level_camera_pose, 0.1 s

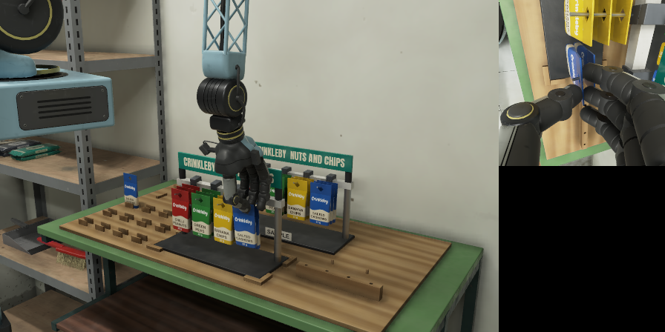R -5 418 1193, 20 95 24, 58 -31 75, 0, tips 0 -11 175, 30 8 177, 0 10 178, -30 9 177. Camera 614, 0 26 96, 100 0 0
R499605548520595524558469575000t500500500i500500500m500500500r500500500

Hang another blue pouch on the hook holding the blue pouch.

R501605551520595524558469575000t500503499i500499500m500494498
